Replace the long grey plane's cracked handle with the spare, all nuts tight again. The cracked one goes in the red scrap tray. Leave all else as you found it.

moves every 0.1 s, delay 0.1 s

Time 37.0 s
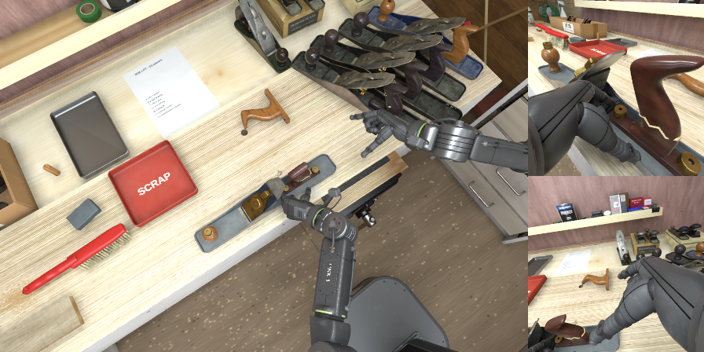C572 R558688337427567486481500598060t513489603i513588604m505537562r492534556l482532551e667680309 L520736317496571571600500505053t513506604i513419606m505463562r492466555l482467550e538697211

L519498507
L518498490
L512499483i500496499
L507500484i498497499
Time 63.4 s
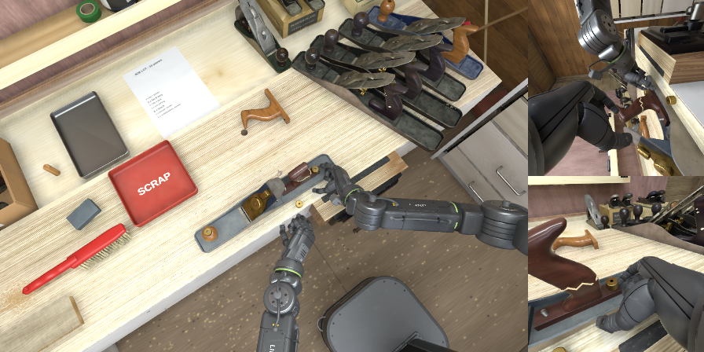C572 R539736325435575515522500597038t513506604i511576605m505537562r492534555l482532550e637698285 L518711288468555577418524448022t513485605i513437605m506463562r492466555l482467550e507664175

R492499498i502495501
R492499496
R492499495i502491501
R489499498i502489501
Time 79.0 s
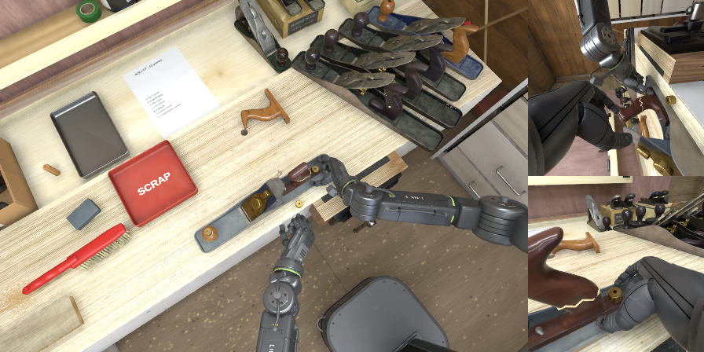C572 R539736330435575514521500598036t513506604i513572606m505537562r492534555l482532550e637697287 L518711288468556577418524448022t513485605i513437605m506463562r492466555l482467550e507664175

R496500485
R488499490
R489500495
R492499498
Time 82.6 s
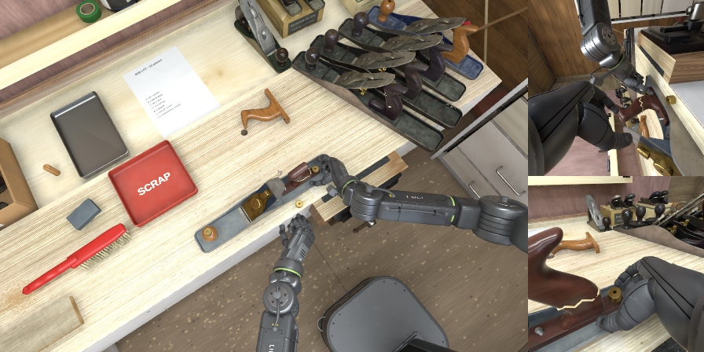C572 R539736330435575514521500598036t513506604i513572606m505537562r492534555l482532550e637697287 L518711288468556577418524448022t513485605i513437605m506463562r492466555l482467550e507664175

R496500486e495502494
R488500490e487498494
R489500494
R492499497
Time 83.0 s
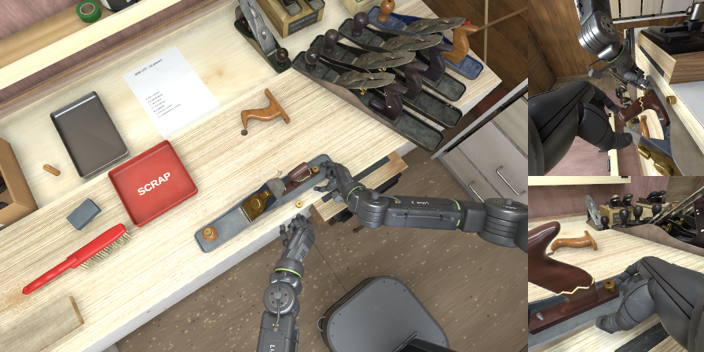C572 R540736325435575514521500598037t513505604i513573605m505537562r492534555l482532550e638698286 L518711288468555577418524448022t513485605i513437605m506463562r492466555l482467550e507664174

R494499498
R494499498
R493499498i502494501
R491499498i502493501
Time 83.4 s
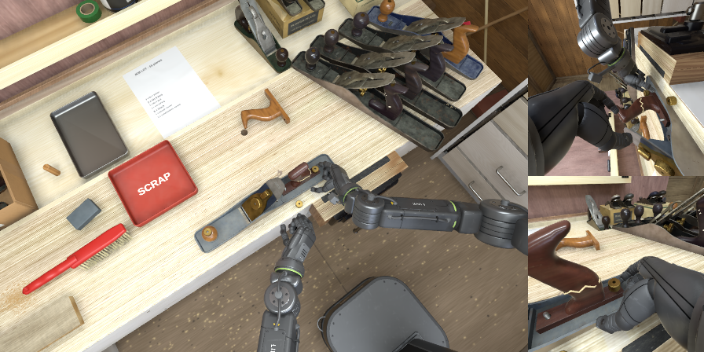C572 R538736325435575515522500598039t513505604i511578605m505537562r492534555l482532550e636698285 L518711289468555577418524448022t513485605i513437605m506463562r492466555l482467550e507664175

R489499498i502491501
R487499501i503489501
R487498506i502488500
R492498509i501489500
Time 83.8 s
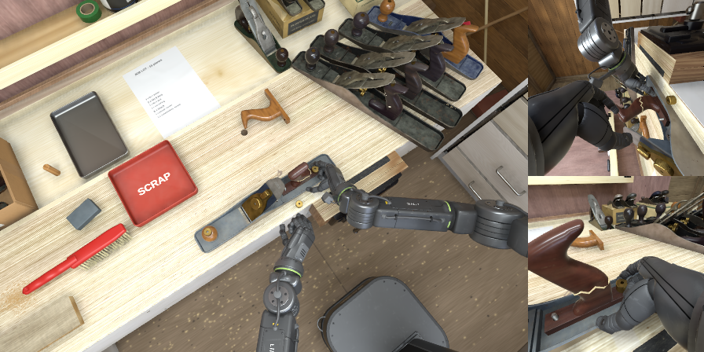C572 R534736326435575515522500598039t513505604i513577605m505537562r492534555l482532550e633696284 L518711289468556577418524448022t513485605i513437605m506463562r492466555l482467550e507664174

R502499512
R517499512i499503500
R529499509i499506500
R531500496i499506500e531510507
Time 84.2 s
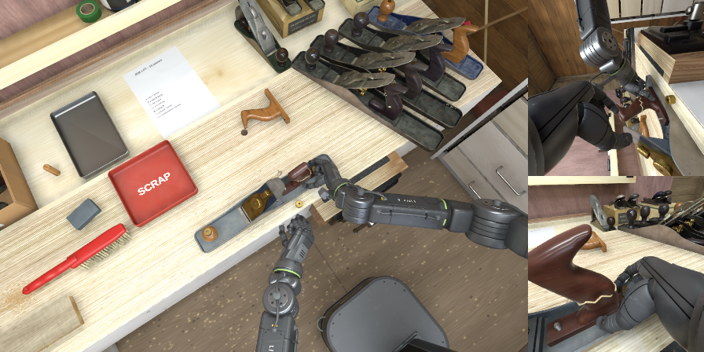C572 R533736329435575514521500598034t513506604i514567605m505537562r492534555l482532550e631695285 L518711288468555577418524448022t513485605i513437605m506463562r492466555l482467550e507664174

R526501484i499503500
R515501482
hold
hold
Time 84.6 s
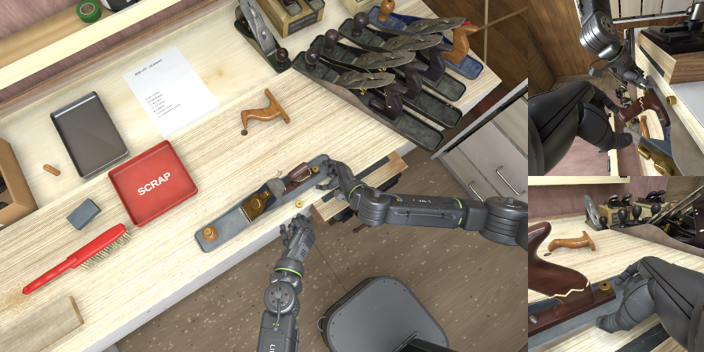C572 R542736326435575514521500598036t513506604i513573605m505537562r492534555l482532550e641699287 L518711288468555577418524448022t513485605i513437605m506463562r492466555l482467550e507664174

hold
hold
hold
R503499507500493501500t500506500i500494500
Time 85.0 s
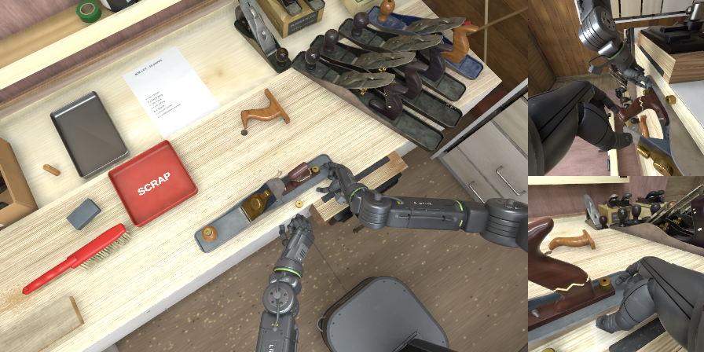C572 R542736325435575514521500598036t513506604i513573605m505537562r492534555l482532550e641699286 L518711288468556577418524448022t513485605i513437605m506463562r492466555l482467550e507664175

R504498514500486502500t500512500i500488500
R504497519500481502500t501513499i501487499m500500499r500500499l501500499
R502496518500480502500t500501500i500499500m500500501r500501500l501500500
R499497515500479502500t500501500i500498500r500500501
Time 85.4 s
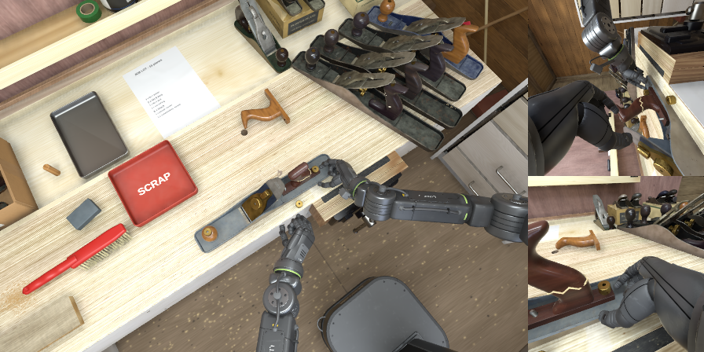C572 R543736328433574506509500600022t513515604i513563605m505537562r492534555l482532550e645698290 L518711288468555577418524448022t513485605i513437605m506463562r492466555l482467550e507664175

R496497512500479502500t500510498i501488498m500500499r500500499
R495498509500479502500t503531490i504468489m500500497r500500498l500500498
R494499505499479502500t500500501i500501500m500501500r499500500l500501500e500479521
R494500502499479502500i498512503m500500501r500500501l500500501e498476521
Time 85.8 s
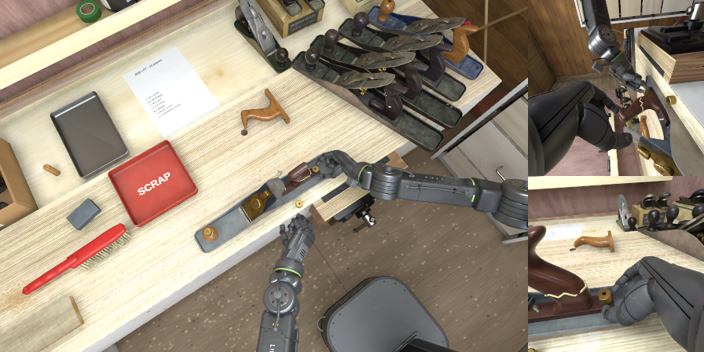C572 R541735332432573490485500599004t513527602i515550603m505537561r492534555l482532550e648693296 L518711288468555577418524448022t513485605i513437605m506463562r492466555l482467550e507664174

R493499499500480503500t499485504i497516504m500500502l500500501e495476519
R496499499500486502500t500492501i498507501
Rt500498500i499501500
hold
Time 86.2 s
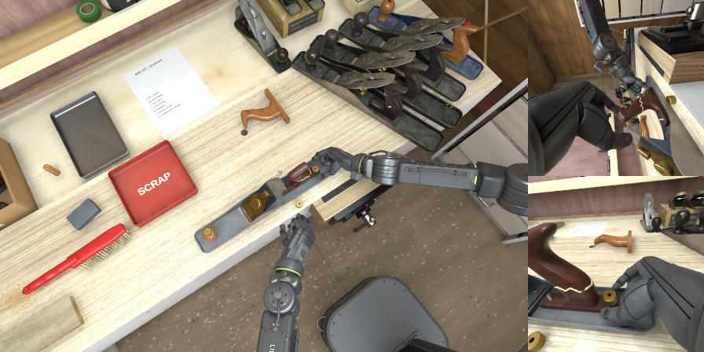C572 R539736332434571476465500594019t512517605i513562606m505537562r492534555l482533550e647686302 L518711288468556577418524448022t513485605i513437605m506463562r492466555l482467550e507664174

Rt500501500i500499500
hold
hold
Rt500506500i500494500
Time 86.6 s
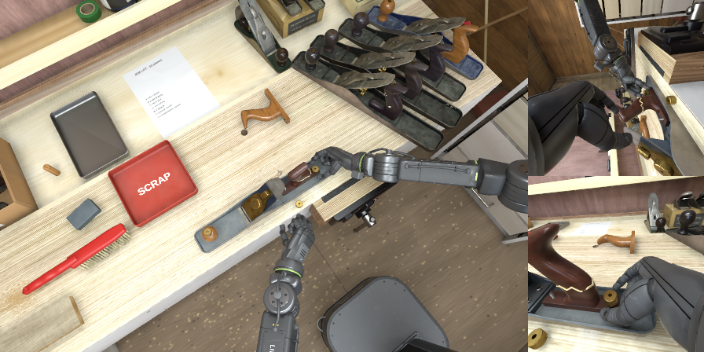C572 R539735332435571473461500592020t513517605i512562606m505537562r492534555l482533550e647685303 L518711288468555577418524448022t513485605i513437605m506463562r492466555l482467550e507664174

hold
Rt500506500i500493500
Rt500506500i501493500
Ri501493500
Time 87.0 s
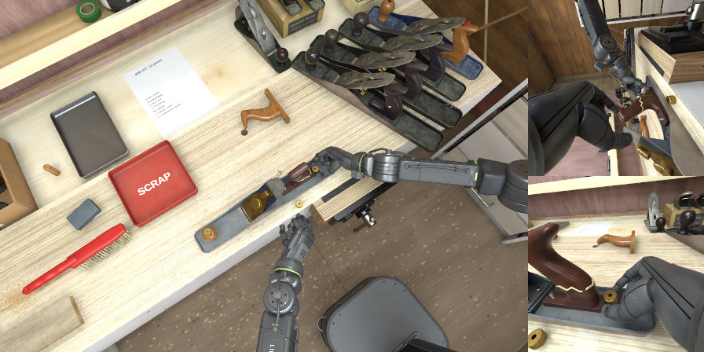C572 R539735332435571473461500592010t513523605i513556606m505537562r492534555l482533550e647685303 L518711288468556577418524448022t513485605i513437605m506463562r492466555l482467550e507664174

Rt500506499i500498499
Ri500493498
Rt501510497i502488496m500500498r500500498l500500498
Rt501513495i502484495m500500497
Rt501508497i502489497r500500497l501500498
Rt501506498i502491498m500500497l501501498
Rr500500498
Ri501492498m500500497r500500498l500500498
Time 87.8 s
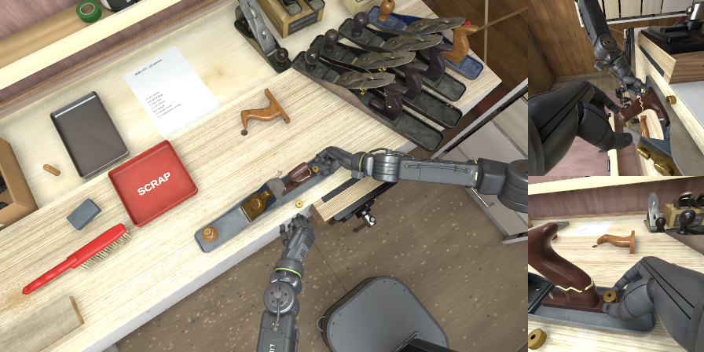C572 R539736332435571473461500592007t513525604i513553606m505537559r492534552l483533547e647685303 L518711288468556577418524448022t513485605i513437605m506463562r492466555l482467550e507664174

Rt501507498r500500498l500500498
hold
Rm500500498r500501498l500501499
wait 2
R501497499
R501495499
R502493499
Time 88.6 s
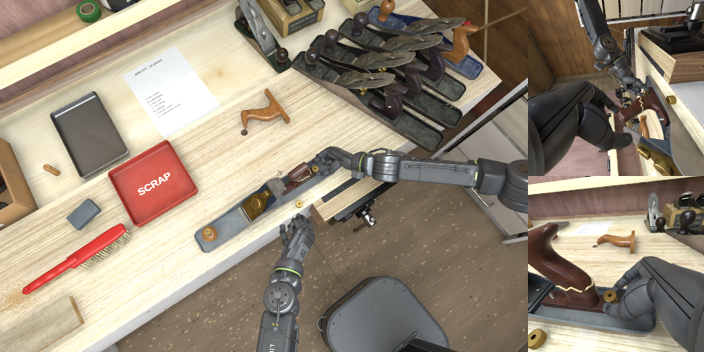C572 R539735332435571473461500592007t513525604i513553606m505537555r492535549l482534545e647685303 L518711288468556577418524448022t513485605i513437605m506463562r492466555l482467550e507664174

R504492500t501508498i501491497r499501499
R508492503t502509498i502489497m500500499l500500499
R516496508t503511497i502488496m500501498l500501499
R522503512t502510498i502490497r500501499l500501499
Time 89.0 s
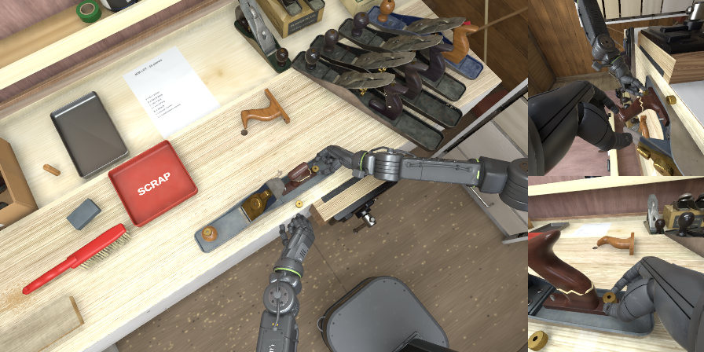C572 R540733333435571473461500592007t512525604i513552606m505537555r491535549l482534544e648684304 L518711288468556577418524448022t513485605i513437605m506463562r492466555l482467550e507664174

R522510513t501507498i501493498
R518515511m500500501
R512515506l500499500
R507512503r500499501
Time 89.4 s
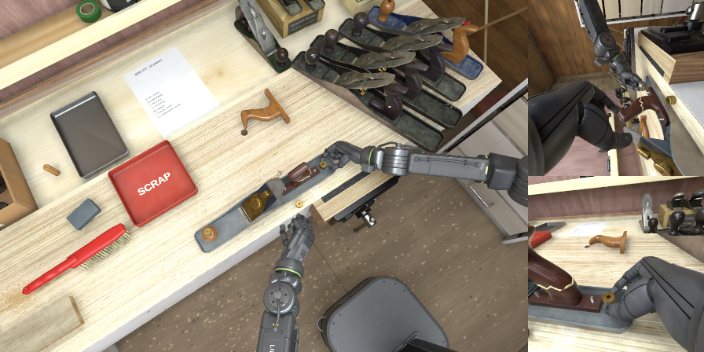C572 R546736337435571473461500592007t513525604i513552606m505538553r491536548l482535544e653684305 L518711288468556577418524448022t513485605i513437605m506463562r492466555l482467550e507664174

R503507500
R502504499
hold
Rt500509498i501492497
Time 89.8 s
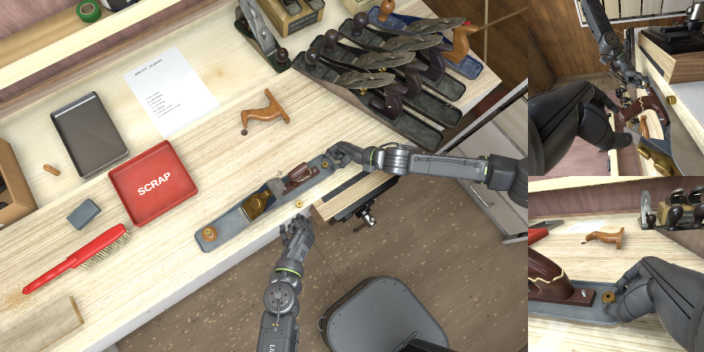C572 R547739338435571473461500592007t514525604i513552606m505538554r492535549l481534544e653685305 L518711288468555577418524448022t513485605i513437605m506463562r492466555l482467550e507664174

Rt500510498i501490497m500500499r500501499
Rt499512497i501489496l501501499
R501501499t500513496i502488496
Rt500515495i503486495m500500499r500500499l500501499
Li500499501m500500501
Ri502485495 Lt500506501i500493502m499500510r500501505l500500501
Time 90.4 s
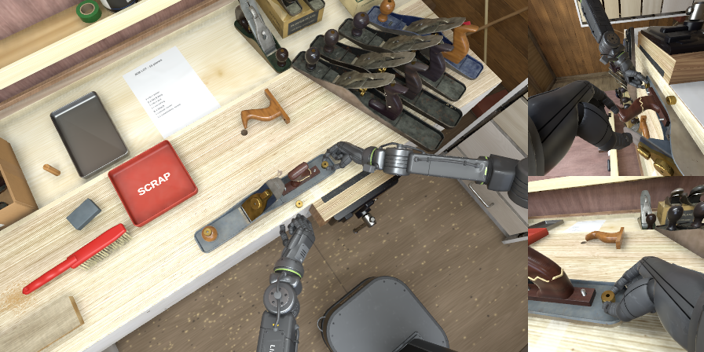C572 R548739338435571473461500592006t514526604i514552605m505538553r492536547l482535543e653685305 L518711288468555577418524448022t513485605i513437605m506463562r492466555l482467550e507664175

Lt500515501i502484501m498489529r499499522l501502511
Lt500522499i504479499m498463540r497477543l499492532
Lt500520498i503483498m498451532r498451541l494465539
Li503489498m500463514r499450524l493448525
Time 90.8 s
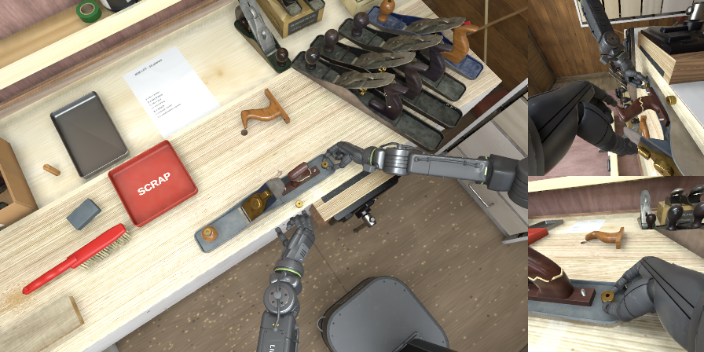C572 R548739338435571473461500592006t514526604i514552605m505538553r492536547l481535543e653685305 L518711288468555577418524448058t513501605i515418606m503443599r490458590l483467573e507664175

Lm500479501r500469506l495457506
Lm500491499r500486498l499478495
Lr500492498l500490495
hold
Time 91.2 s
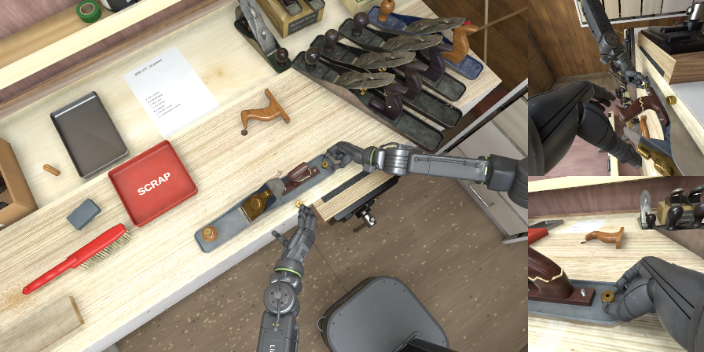C572 R548739338435571473461500592006t514526604i514551605m505538553r492536547l481535543e653685305 L518711288468555577418524448081t513510603i517411604m503412605r489414603l476418589e507664175

Rt500509498i501491497 L503501503t500492501i500508501m500505500r500503500l500502501
Rt500501500i500498500 L509505512i500509501
Rt500499500i500501500 L515510522t500493501i500508501m500505500r500505500
Rt500499500i500501500 L521514532t500497500m500505500r500505500
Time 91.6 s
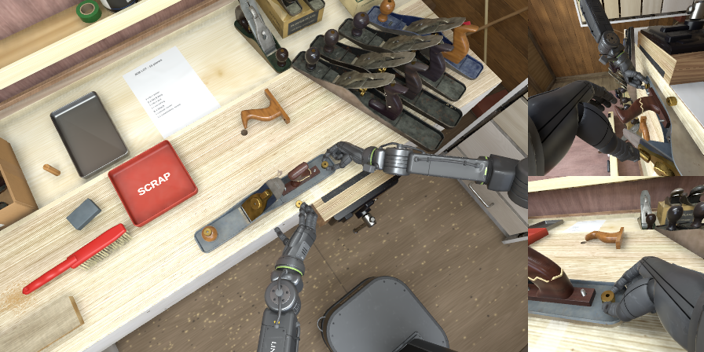C572 R548739338435571473461500592008t514525605i514553606m505538553r492536547l481535543e653685305 L519712291468555577418524448073t513503604i517419605m503416605r489415602l477419589e507664176

Rt500498500i500502500 L525516538t500491501i500505501m500503500r500504500
Rt500498500i500503500 L527517540t500499500i501500500m500501500r500501500
R501500499t499492500i500509500m500499503r500500501l500499502 L527517541500499500500i500499500m500502500r500501500
R503498500t498490499i499512499m500500505r500497503l500499503 L526518540r500501500
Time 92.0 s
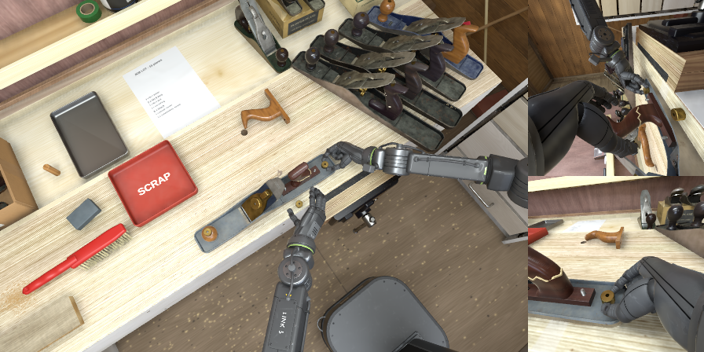C572 R547740338435571473461500592010t515523605i514554605m505538553r492536547l481535543e653685305 L527718303468556577418524448065t513498605i518422606m503419605r490419602l477419590e509671188

R505494501t498490499i499512499m500500505r500498505l501498505 L522517538
R509486502t498492499i499507499m500500505r500499503l501499502 L512517532
R514474504t499500500i499500500m500500504r500500502l501498503 L502516526
R520458506t500503501i500497501m500499504r500500502 L495516522
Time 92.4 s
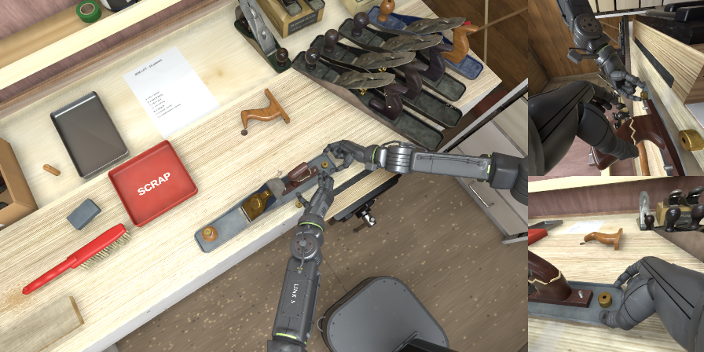C572 R549737339435571473461500592027t513512604i513566604m505537559r492534551l482533547e654684305 L533724316467556576418524448068t513501605i517420606m503420605r490420602l477419590e515677201

R524445508e531469521 L493514520
R526437509500499500500r500500502l500500501 L493513518
R526438509i500499500r500500502 L494510515
R523446507l500500501
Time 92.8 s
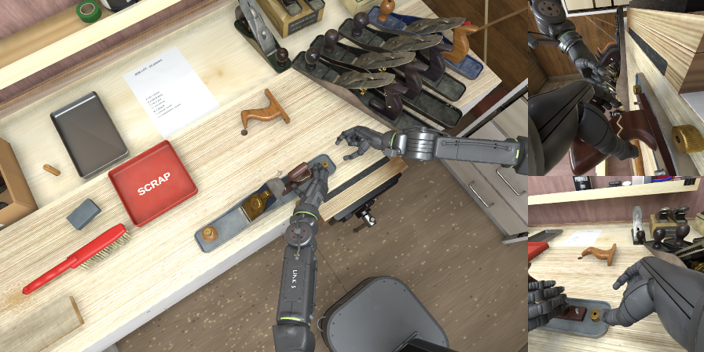C572 R557719342435571473462499592022t513515605i513563605m505536562r492533554l482532549e665676311 L530729323468556577418525448068t513501605i517420606m503421605r490420602l477419590e520680209

R517459505
R510475502r500500501l500501501
hold
hold
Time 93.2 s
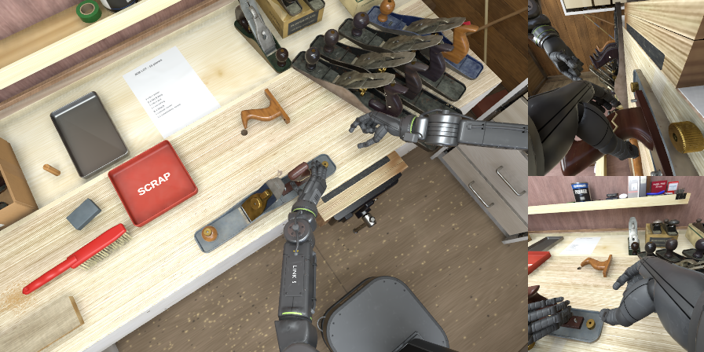C572 R562707344435571473461500592021t513516605i513563605m505536562r492533555l482533550e672668315 L529730325467556576418524447068t513501605i517420606m503421605r490420602l477419590e522681211

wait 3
R500499498
hold
hold
R500499498
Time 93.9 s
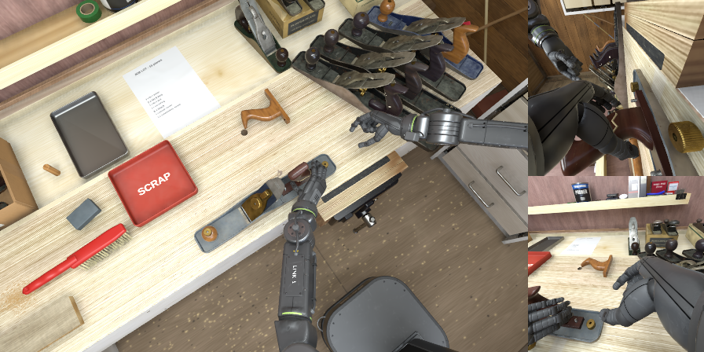C572 R562706344435571472461500592021t513516605i513563605m505536562r492533556l482533550e673667315 L529730325467556576418524447068t513501605i517420606m503421605r490420602l477419590e522681211

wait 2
L499498500
L499498501
L499498502
L499498503
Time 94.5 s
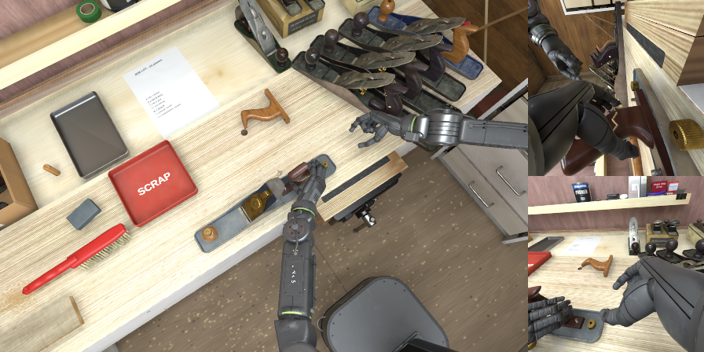C572 R562706344435571472461500592021t513516605i513563605m505536562r492533556l482533550e673667315 L529730325467556576419524447068t513501605i517420606m503421605r490420602l477419590e522681212

hold
hold
hold
hold
Lt500487500i500511500m500513500r500489499l499491495
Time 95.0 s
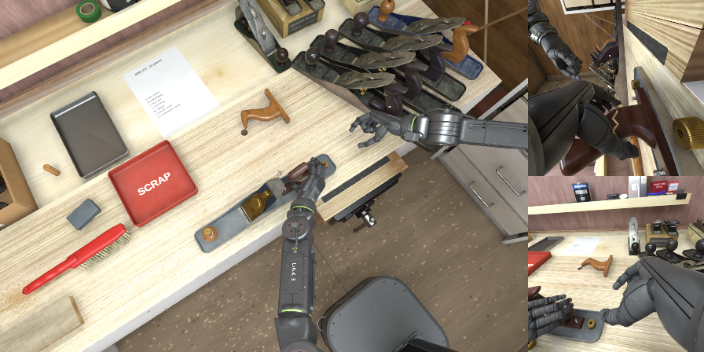C572 R562706344435571472461500592021t513516605i513563605m505536562r492533556l482533550e673667315 L529730326467556576418524447068t513501605i517420606m503421605r490420602l477419590e522680213

Lt500477500i500518500m500516500r498481495l498491495
Li500516500r498481494l497492496
Lt500480498r498485494l497493496
Lt501472495i500509499m500503500r499491496l497493495
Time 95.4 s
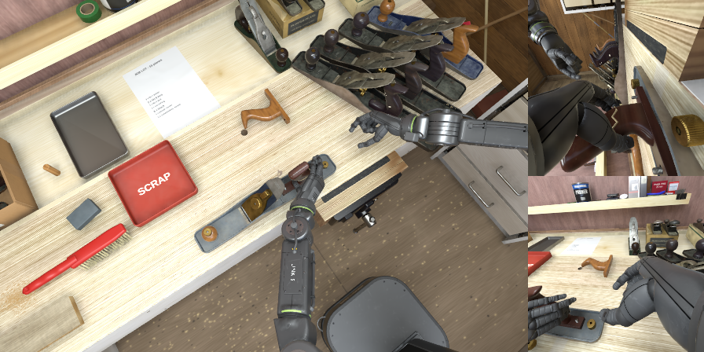C572 R562706344435571472461500592021t513516605i513563605m505536562r492533556l482533550e673667315 L528730326467556576419524447042t512489605i518433606m503435605r488401598l475412586e522680213

Lt502467492i500511498m500505499r500494498l498493494
Lt502467492i500512498m501507499l498493494
R501500499 Li500513498m501510498
Lt501469492m501513497l498495495
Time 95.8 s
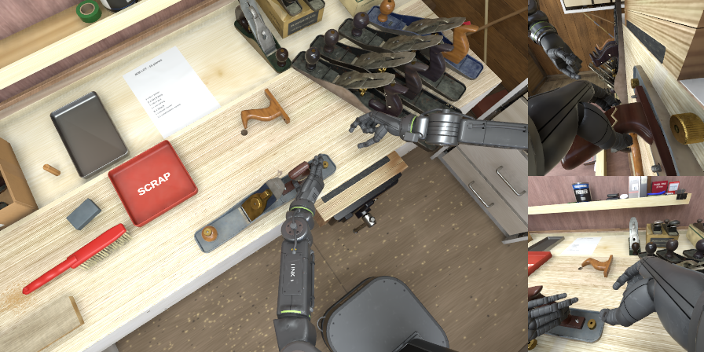C572 R562706344435571472461500592021t513516605i513563605m505536562r492533556l482533550e673667315 L528730326467556576419524447041t512486606i518432606m503434606r488393595l472405581e522680212

Lm500515496
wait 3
L503497500
L503495500
L503491500
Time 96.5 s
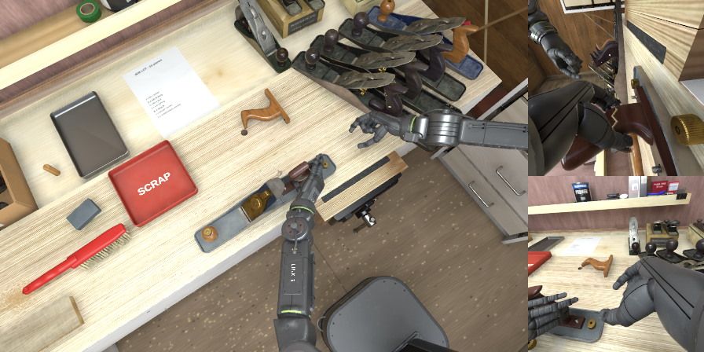C572 R562706344435571472461500592021t513516605i513563605m505536562r492533556l482533550e673667315 L528730326467556576419524447040t511487606i518433606m503435606r488393595l471403579e522680212

R501499499501500500500 L503487500
R499500498505499499500 L503485500
R495502496510498498500 L503483499
R491503495516497497500 L506479495
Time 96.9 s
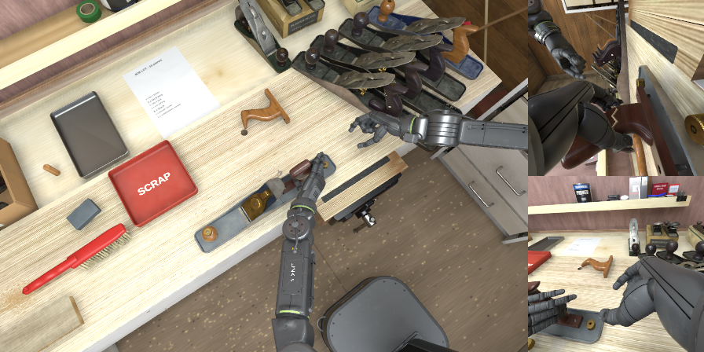C572 R561707344436572474460497592021t513516605i513563605m505536562r492533556l482533550e673667315 L528726326467556576419524447040t511487606i519433606m503435606r488393595l471403579e520678212

R489503495521497497500 L511473489
R487500494524497497500 L519463480t505469492m500503499
R486498494525497498500 L525456471m500505499
R485494493525498499500e486514494 L525453466500499498500t504470492m501508498
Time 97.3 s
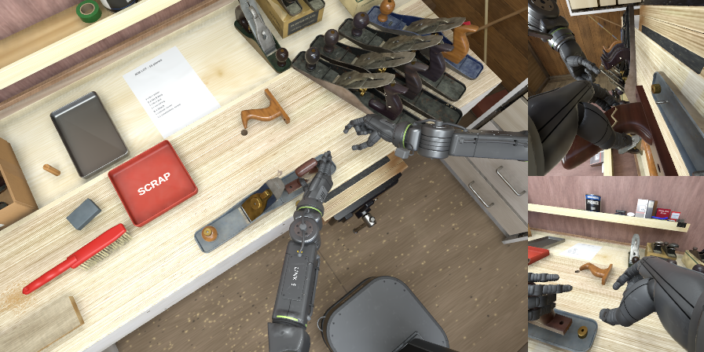C572 R558708343439579490456478587021t513516605i513563605m505536562r492533556l482533550e670671314 L533717322467556576419524447041t511485606i519432606m503433606r488393595l471402578e516673209

R486492494525499500500 L520456466500497496500t502472493i499516498m501513497
R486488493525500502500 L506466472500494491500t500472493i499517498
R486487493525500503500 L492475479499490486500t499472492
R486484492525500504500 L481482483499488482500e494497478
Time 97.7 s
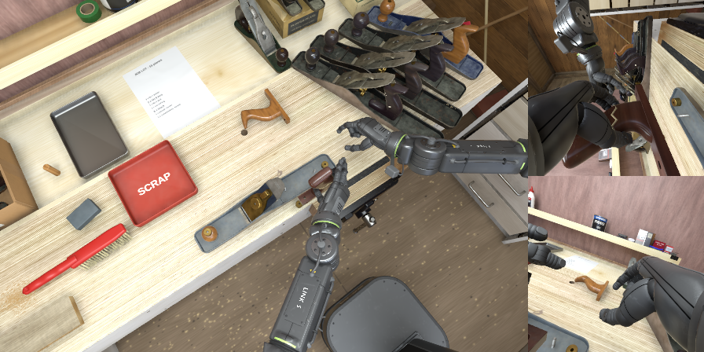C572 R553705342439578512455453576021t513516605i513563605m505536562r492533556l482533550e666676311 L538703312467558575423529443040t512485606i519431606m504432606r488393595l471402578e509664200

R487481492525501504500 L475485485499486481500e495498478
R489478491524502505500 L473486485500486480500e496500478
R490475489524502506500 L473487485500485480500
R492474488524503507500e490513490 L473487485499485481500
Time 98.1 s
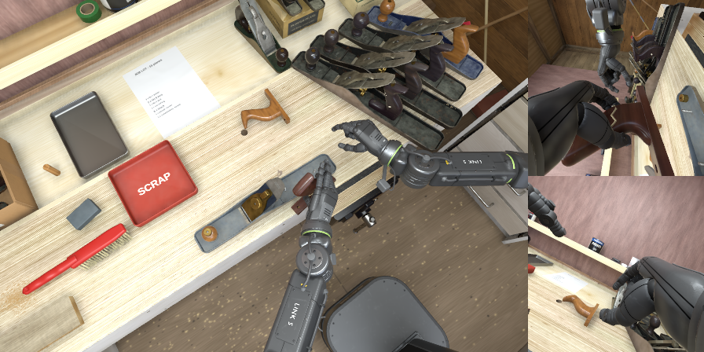C572 R548699340436569534459432560021t513516605i513563605m505536562r492533556l482533550e662682308 L529699307469566569441544432040t509485606i519431606m504432606r488393595l471402578e507663192

R493472486524503508500e489512490 L473487485499485481500
R495470485523504509500e490511490 L473487485499485481500
R496469483523504509500e490511491 L472487485499485480500
R499468482523504510500e491509492 L472487485499485480500
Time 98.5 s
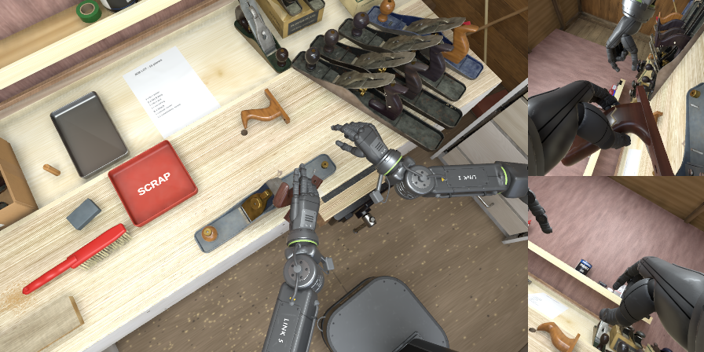C572 R546688336432551553467415540021t513516605i513563605m505536562r492533556l482533550e659686305 L520695301474573563466554423040t509485605i519431606m504432606r488393595l471402578e506663185

R500468480523504510500 L473487485499485480500
R502467479522505511500 L473487485499485481500
R504467477522505511500 L473487485499485481500
R506467476522505512500 L473488485499485481500
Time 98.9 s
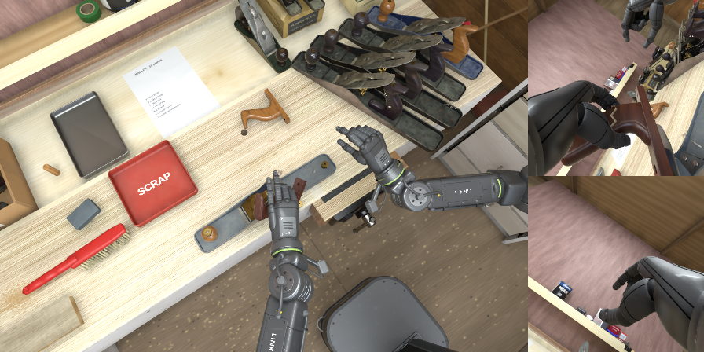C572 R545678331431530566478405520021t513516605i513563605m505536562r492533556l482533550e657689302 L512691297480578559490558419040t509485605i519432606m504432606r488393595l471402578e506660179

R508468475522505512500 L473488485499485481500
R508471477519505511500 L474490485499485481500
R508476480516504509500 L475492485498485481500
R506484487510503506500 L476493485498484481500
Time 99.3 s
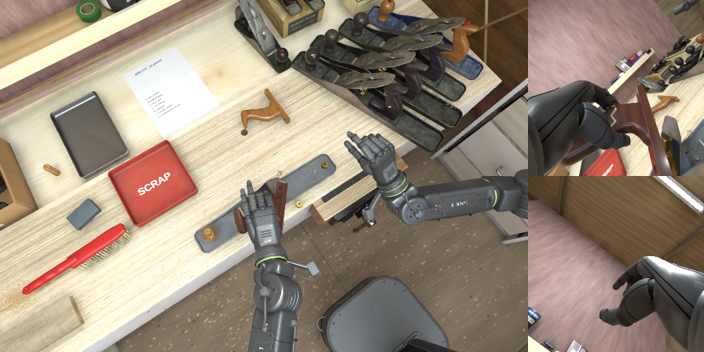C572 R547667323433504574491400497021t513516605i513563605m505536562r492533556l482533550e655691300 L502688292489583555517556419040t509485605i519432606m504432606r488393595l471402578e505658174

L476493485498484481500
R502496498502500502500 L476494485498484482500
Re499496503 L476494485497484482500
R502499500 L476494485497484481500
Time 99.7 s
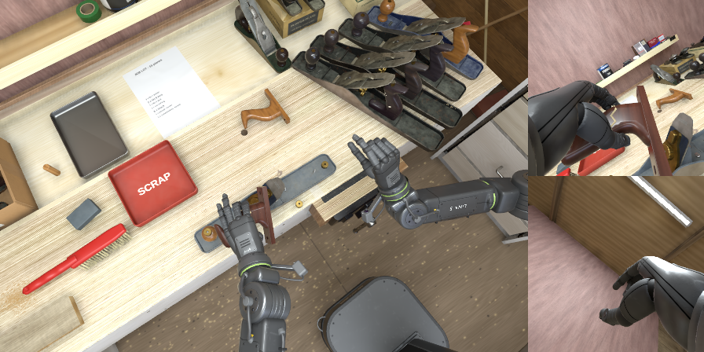C572 R548663320435494575496401488021t513516605i513563605m505536562r492533556l482533550e654691300 L493686286499585552547546425040t508485605i519432606m504432606r488393595l471402578e505655170

L476494485497484481500
L476494484498484481500
R502500499 L476494484498484482500
L476493484498484482500
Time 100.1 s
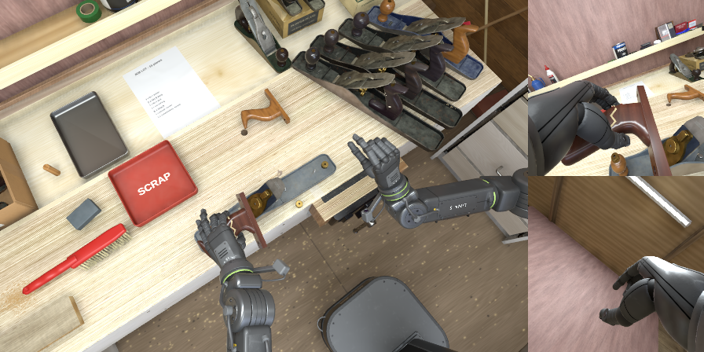C572 R548662320434493575497401488021t513516605i513563605m505536562r492533556l482533550e654690300 L485685281509586550569531434040t508485605i519432606m504432606r488393595l471402578e505652168

L476493485497484482500
L476494485497485481500
L477495485498485482500
L481495487498487485500
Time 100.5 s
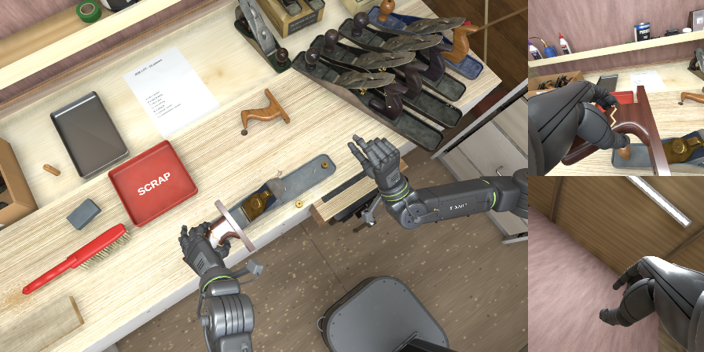C572 R548663320434493575497401488021t513516605i513563605m505536562r492533556l482533550e654690300 L477683276518585550583515446040t508485605i519432606m504432606r488393595l471402578e505650167

L487495490499490489500
L493496494
L498498497
hold
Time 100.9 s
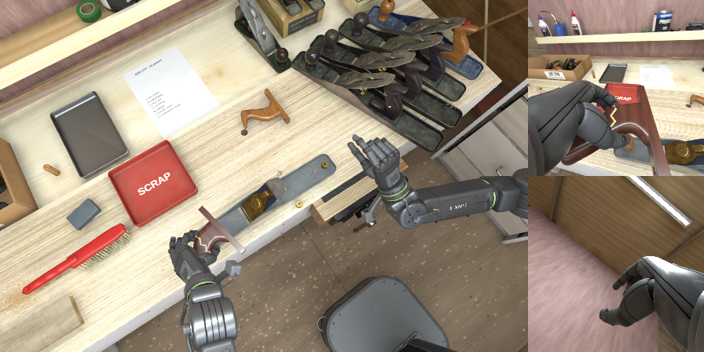C572 R548663320434493575497401488021t513516605i513563605m505536562r492533556l482533550e654690300 L471682272524582552590501457040t508485605i519432606m504432606r488393595l471402578e505649167

hold
hold
hold
R502499500 L502499500
R503499501
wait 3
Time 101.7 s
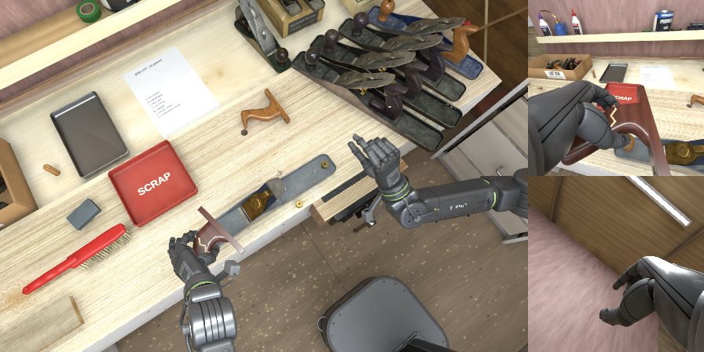C572 R548663320434493575497401488021t513516605i513563605m505536562r492533556l482533550e654690301 L471682273524582552591501457040t508485605i519432606m504432606r488393595l471402578e505649167

hold
B502501498
B509504492
B519507484
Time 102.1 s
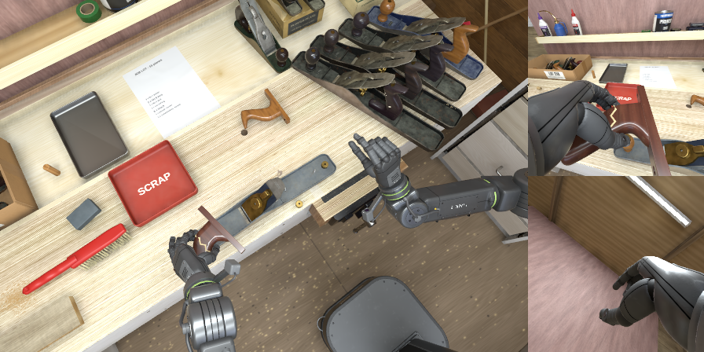C572 R549662321435493575497401488021t513516605i513563605m505536562r492533556l482533550e654690301 L471682273524582552590501457040t508485605i519432606m504432606r488393595l471402578e504650167

B529511477
L498502504499500499500 B537514470
B544516464
B549518459
